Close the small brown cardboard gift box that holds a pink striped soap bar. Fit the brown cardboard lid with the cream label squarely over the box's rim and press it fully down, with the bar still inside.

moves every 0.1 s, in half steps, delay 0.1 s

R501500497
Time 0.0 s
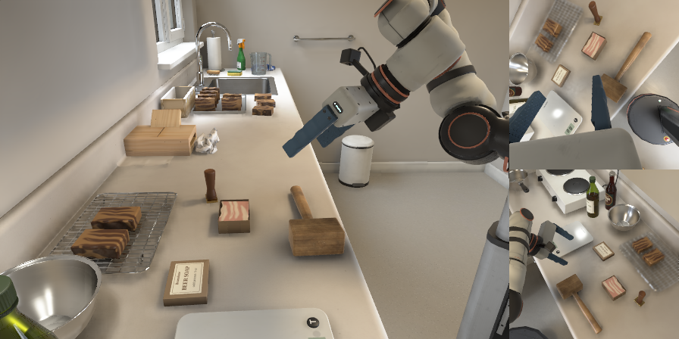C525 R530554396441573534562515577096e582502439

R487486497502492499500
R467466497504482498500
R449448497506474499500
R437438496506466499500
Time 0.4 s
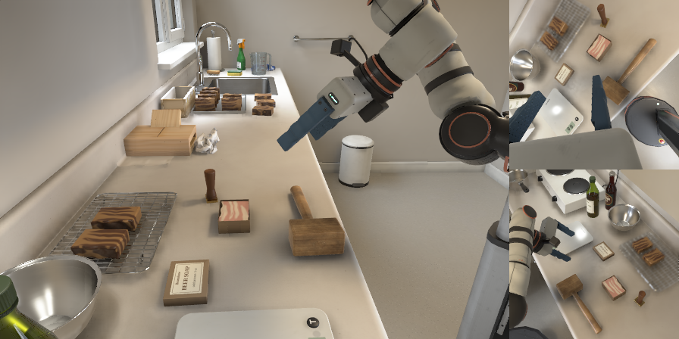C525 R523548396438573528552512584096e580505442

R434432493506464499500
R432430494508464498500
R432432494508462498500
R435432495507462501500
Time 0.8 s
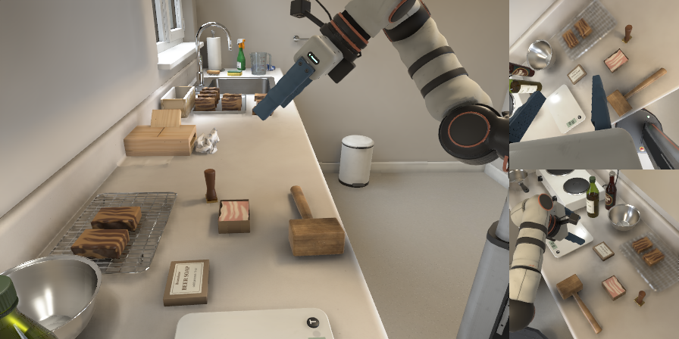C525 R508533395434574514527507596096e577507442

R435432495507464501500
R435432495508464498500
R443440493506468499500
R454452494505474502500
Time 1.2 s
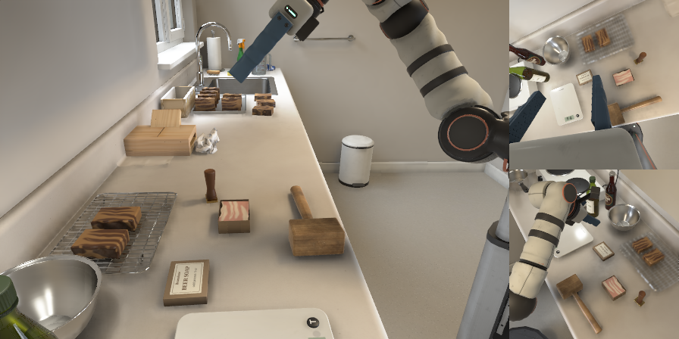C525 R494519395434575499501502600096e574504437

R473470496504484503500
R491488496
R501496497501498502500
hold
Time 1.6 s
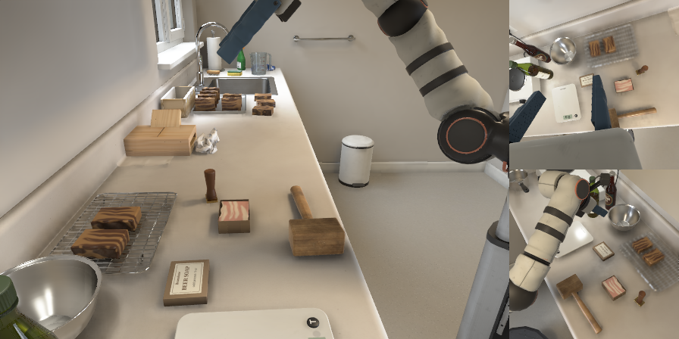C525 R490515394433574496493500600096e573503434

R501500497500500500500
R501502497
R501508497e498510501
R502516499e498518501
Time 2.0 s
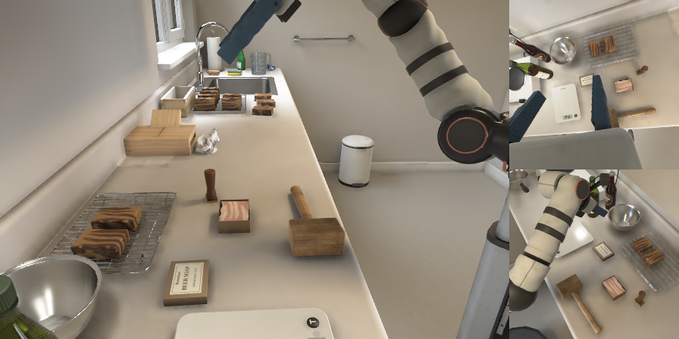C525 R490516394433574496493500600096e573504434

R502522499e498526501
R503530496e500534500
R503538496e500540500
R501544497e497544504
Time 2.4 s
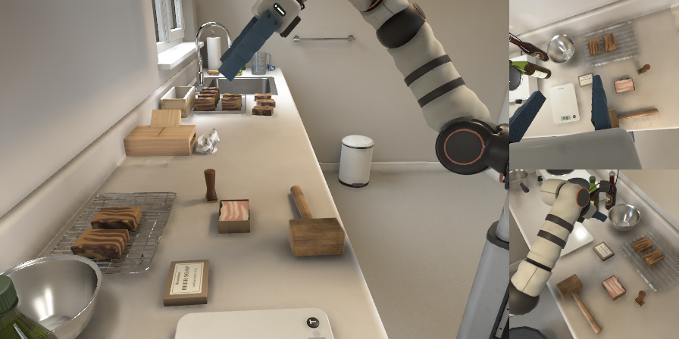C525 R490523394433574496493500600096e573511434

R502550499e496548509
R502544499e498544505
R502540499e498542501
R503540496e498542501
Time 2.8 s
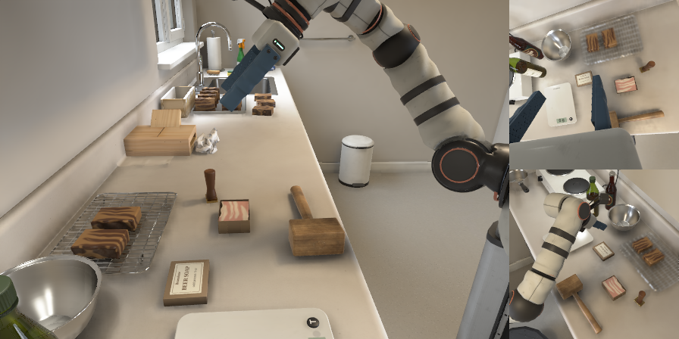C525 R490533394433574496493500600096e572520435

R501540497e498542501
R502536499e498540501
R502534499e500540500
R502538499e498542501
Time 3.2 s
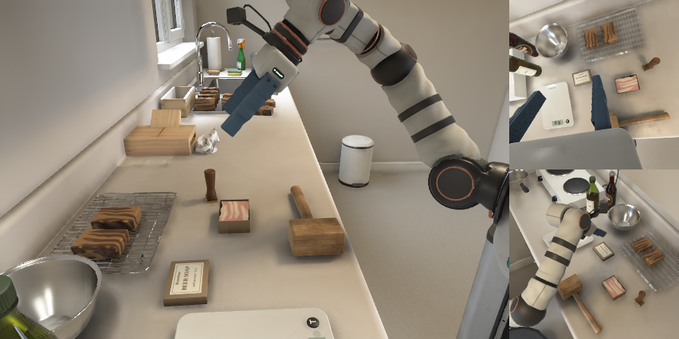C525 R490542394433574496493500600096e572529435

R501542497e498544501
R501540497e498544501
R502540499e498544501
R504540498e498544501
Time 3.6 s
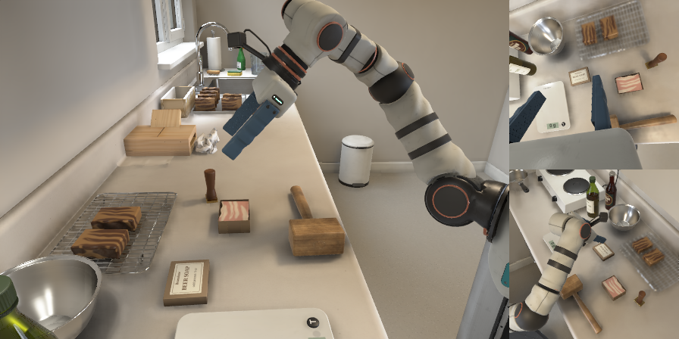C525 R490551394433574496493500600096e572538435

R504542498e498544501
R501544497e498544501
R501540497e498544501
R502540499e498542501
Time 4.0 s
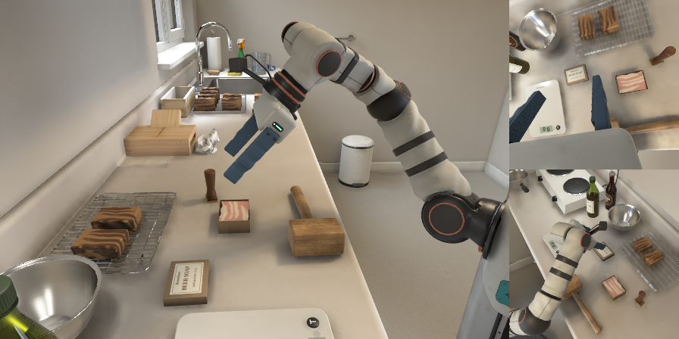C525 R490560394433574496493500600096e572548435

R502538499e498542501
R502540499e498542501
R501540497e498542501
R501538497e498542501
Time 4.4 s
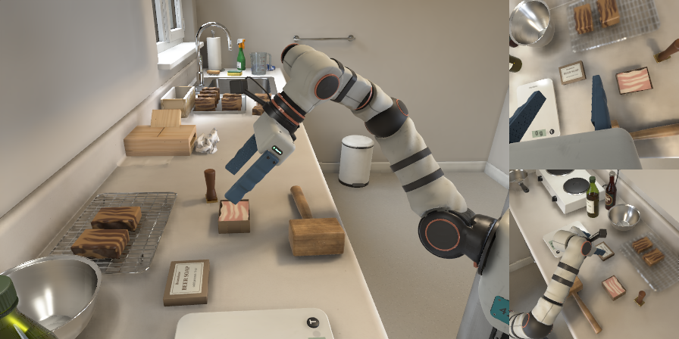C525 R490570394433574496493500600096e572557435

R502536499e498540501
R502536499e498540501
R502540499e498542501
R501540497e498542501
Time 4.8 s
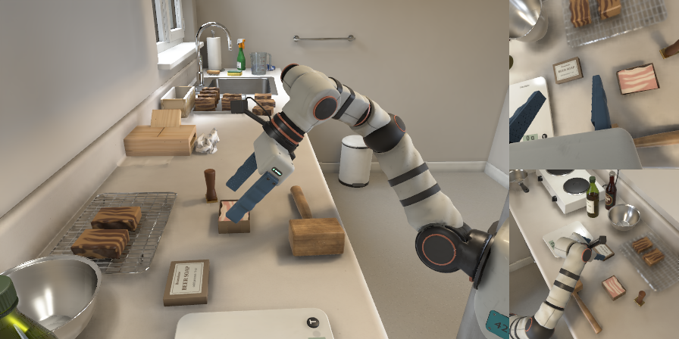C525 R490578394433574496493500600096e572566435

R501538497e498540501
R502536499e498540501
R502538499e498542501
R502538499e500542500
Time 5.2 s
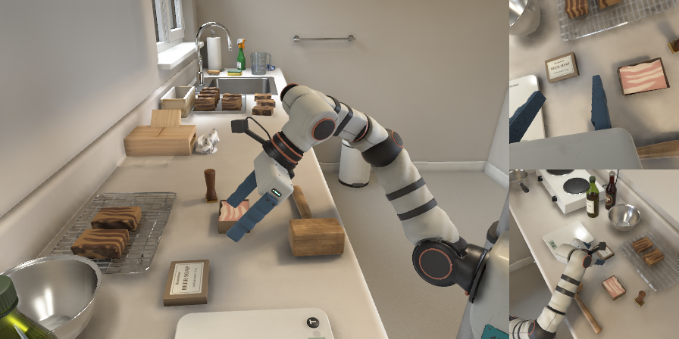C525 R490587394433574496493500600096e572574435

R501532497e500538496
R501522497e500530496
R502514499e499520498
hold
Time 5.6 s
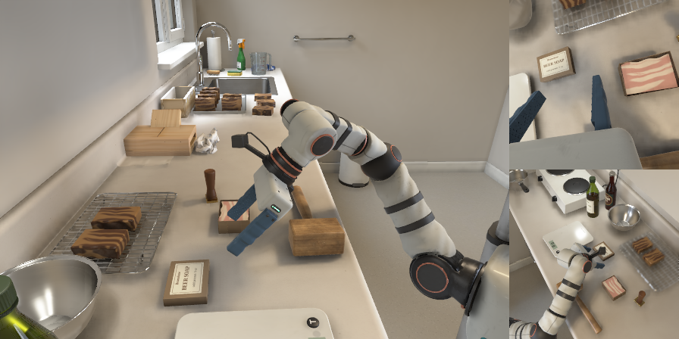C525 R490592394433574496493500600096e573580434

R502502499
hold
hold
R480504483
R459508467499500498500
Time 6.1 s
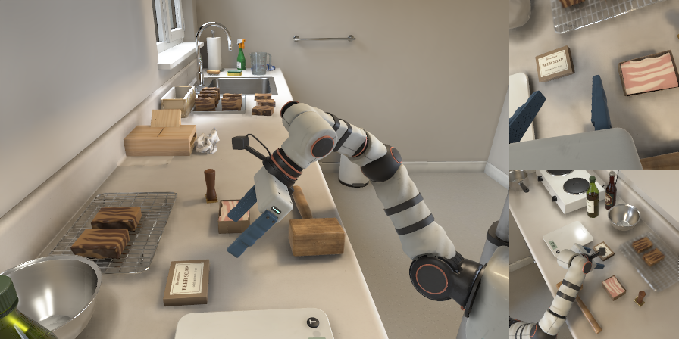C525 R490592394433574496493500600096e572580433

R445512458501500497500
R443512457501500497500
R443512457
R446512460500498500500
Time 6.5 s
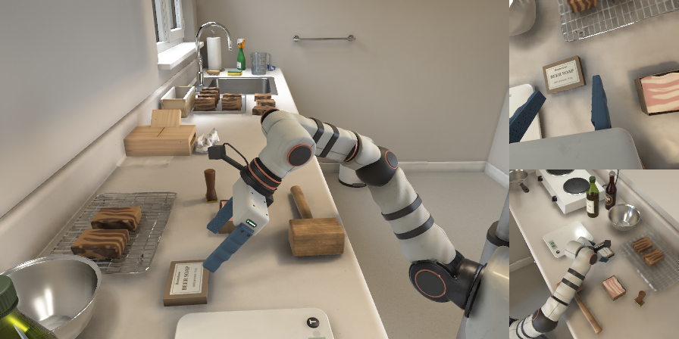C525 R478595385435576496494500600096e563578419

R461518471500498500500
R478524484500500500500
R492514493
hold
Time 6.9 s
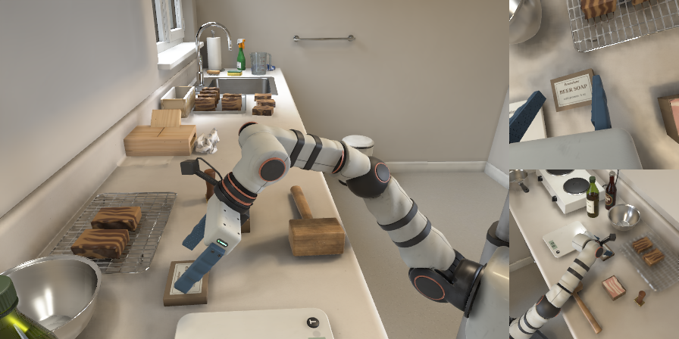C525 R470599380436577496494500600096e559580414

hold
hold
R503500501
hold
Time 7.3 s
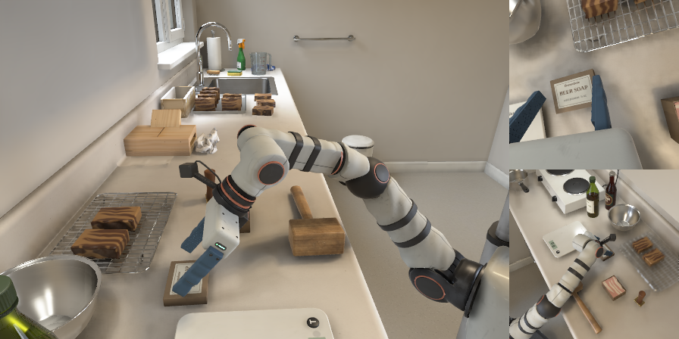C525 R470599380436576496493500600096e559580414

R502506499
R502518499
R503526501
R503528501
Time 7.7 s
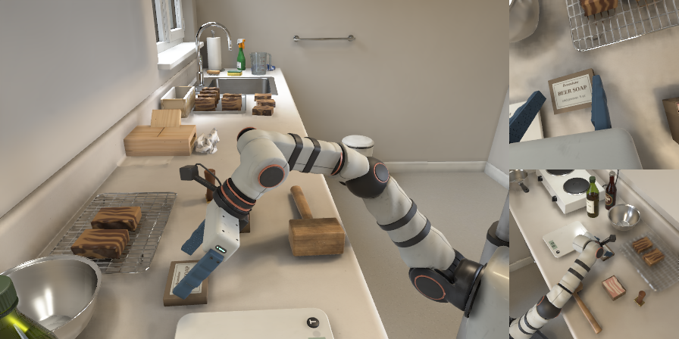C525 R470602380435576496493500600096e559580416

R504522498
hold
hold
hold
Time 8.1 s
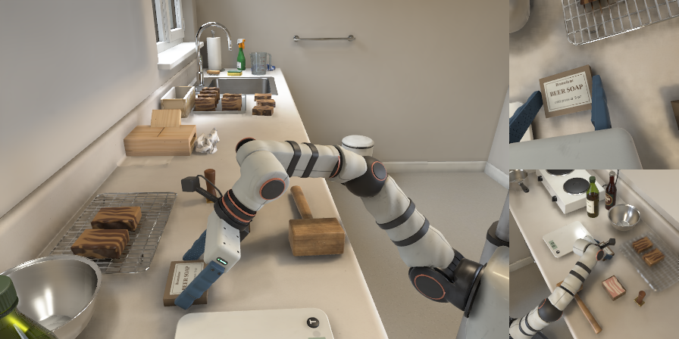C525 R470606380435576496493500600096e559581417

R503498501500500500496
hold
R502500499
hold
hold
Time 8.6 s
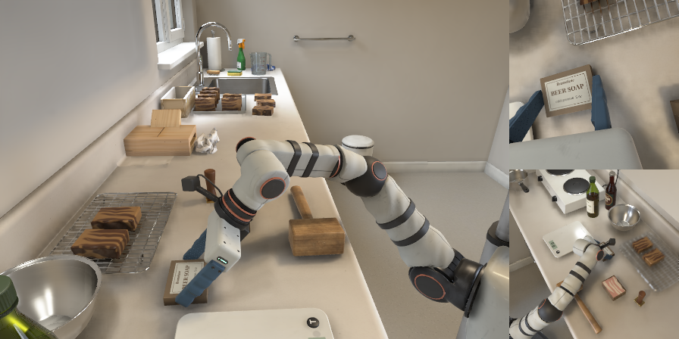C525 R470606380435576496493500600092e559581418

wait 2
R504470507
R509440518
R516432537
R524442555
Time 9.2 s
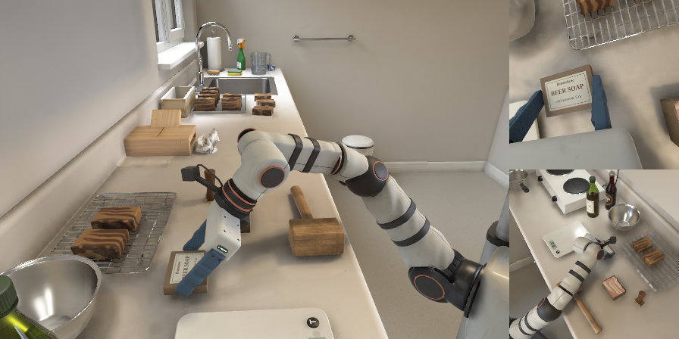C525 R471598383436576496493500600092e560580417

R530466577500502500500
R534486590
R536498598502504499500
R537500596
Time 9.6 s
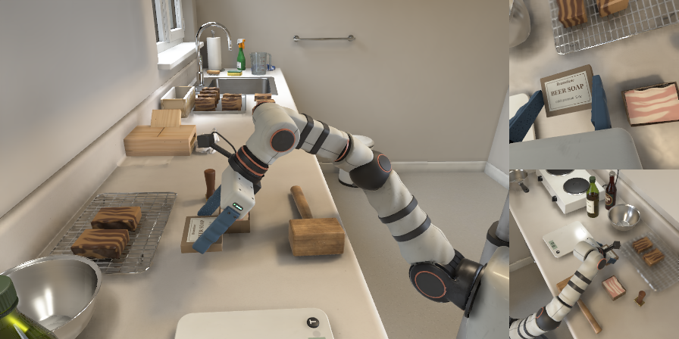C525 R478591401435576496494500600092e566582431

R533500579
R525502559
R514502531
R505502509500504500500
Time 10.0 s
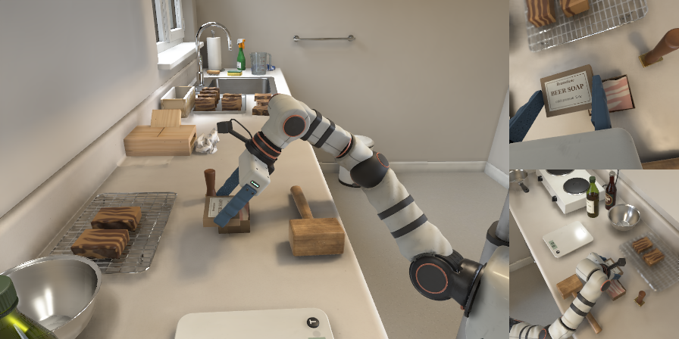C525 R483591416435576496495500600092e568587439

hold
hold
hold
hold
R501498497
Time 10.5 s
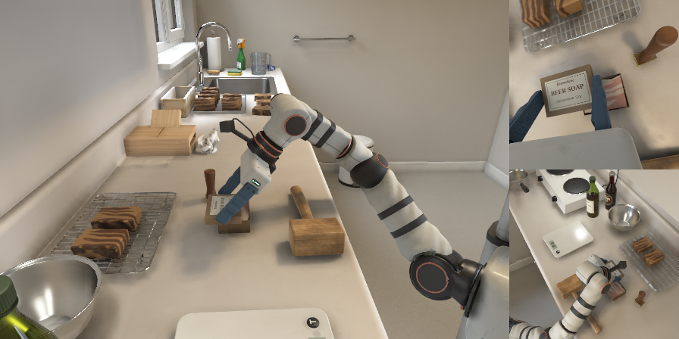C525 R484592417435576497496500600092e569588440

R503498496
hold
R502498499
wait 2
R507504523495498491500
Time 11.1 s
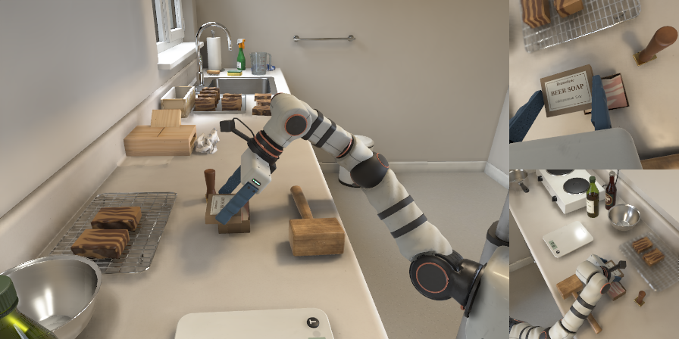C525 R484591417435576497496500600092e569588440

R514508549492498484500
R515510560490500480500
R513510552491500482500
R510514533495500489500
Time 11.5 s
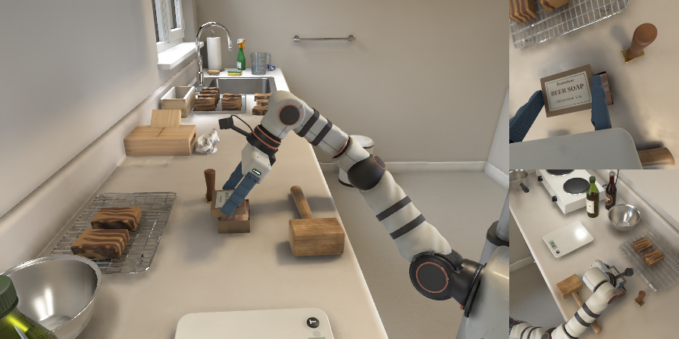C525 R486593427444583492495507600092e566590441

R505520515499502494500
R502522504
R502520499
R504514498499500503500
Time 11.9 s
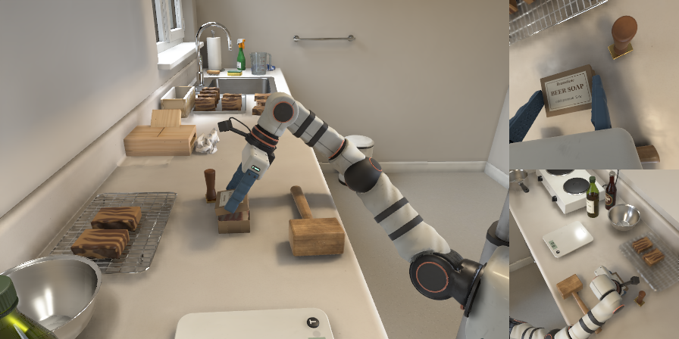C525 R487597430448585491496509600092e566593443

R506506499500500504500
R508502498501500506500
R510500497499500507500
R510502497499502507500
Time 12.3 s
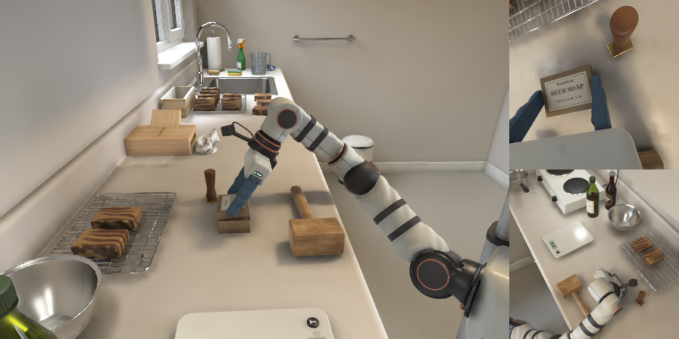C525 R488599431444582491496508600093e567597448

R510500497501502511500
R507500496501500511500
R505498493501500511500
R503498492502500508500
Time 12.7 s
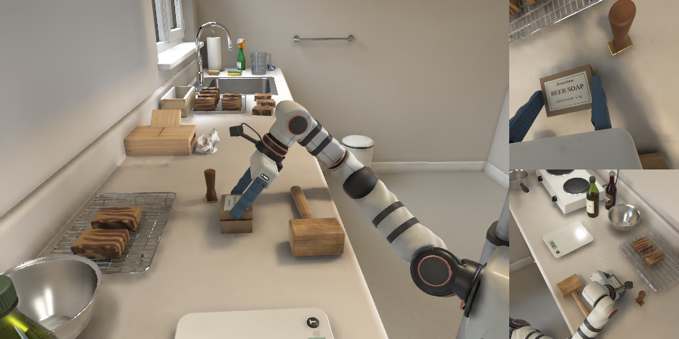C525 R489599430438578491496508600093e568603451

R502498490504500504500
R502498490507500501500
R502498490507500501500
R501502493507500501500
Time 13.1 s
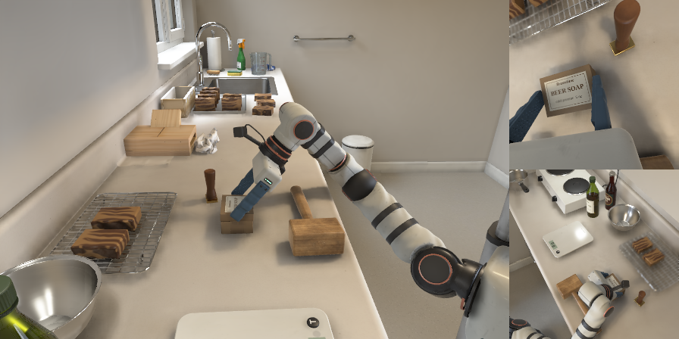C525 R490599429435576495496504600093e568603451

R501502493506500499500
hold
R501500497
hold
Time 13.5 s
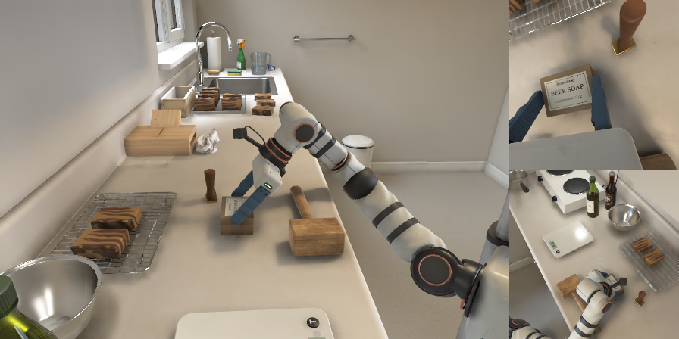C525 R490599428436576497496501600093e568602451

hold
R501498497501500502503
hold
hold
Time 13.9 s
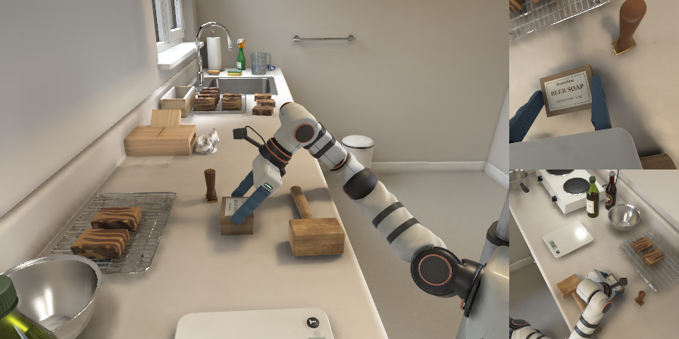C525 R490599428435576497496500600094e568602451

R502498499
R501494502
R501482502
R500472496
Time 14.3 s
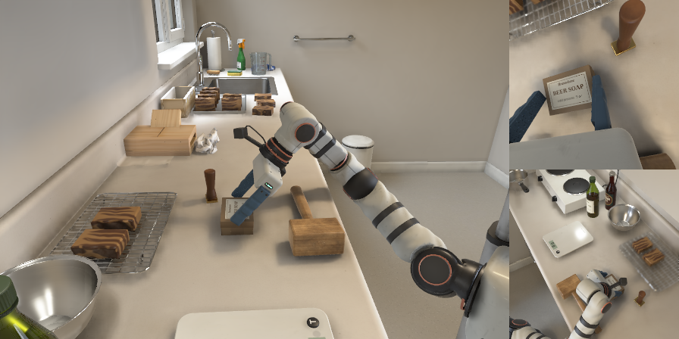C525 R490598428435576497496500600096e569600451

R501478479
R501490466502498499500
R498498474
R499500489500500500500
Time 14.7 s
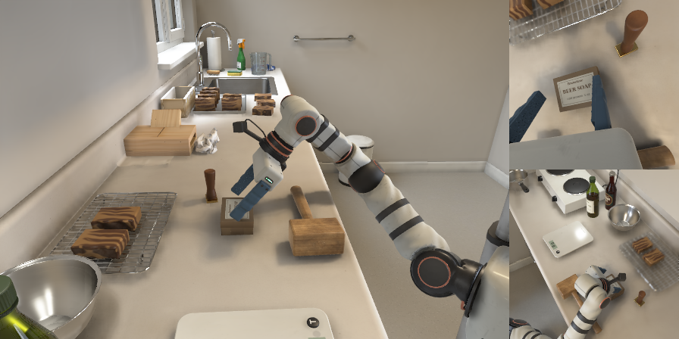C525 R490595424436577498496500600096e570595448

hold
R502500499500500500463
hold
hold
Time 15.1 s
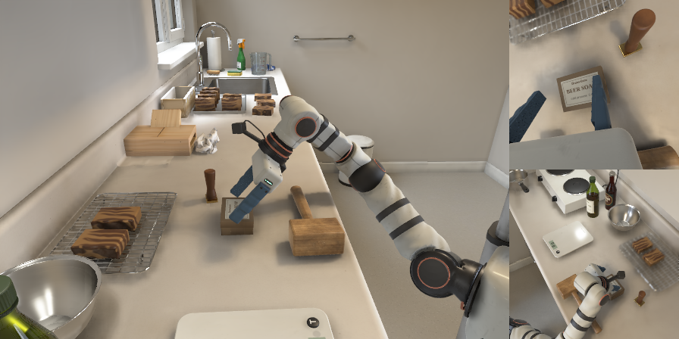C525 R489595424436577498496500600095e570595448

hold
hold
hold
hold
R501506497
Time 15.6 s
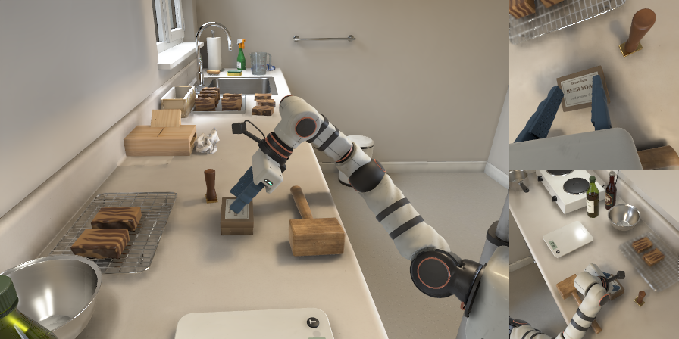C525 R489595424436577498496500600059e570595448

R501514497
R500518500
R500518500
R501518497
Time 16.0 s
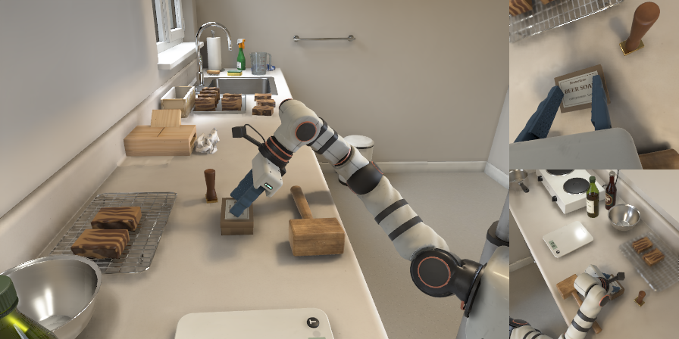C525 R489598424436576498496500600059e569598449

R501518497
hold
hold
R501498497
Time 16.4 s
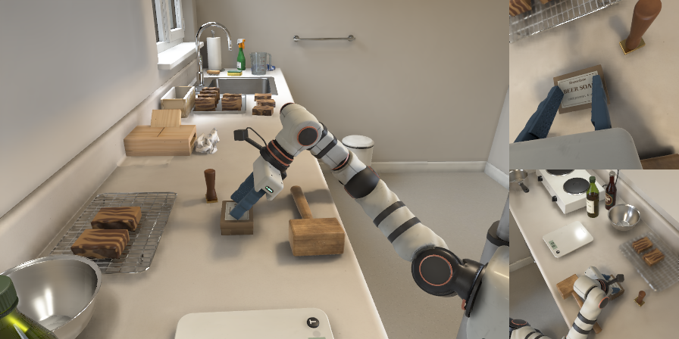C525 R490599424434575497496501600059e568601451

R503480496502500495537
R514456497
R530442498
R539436498
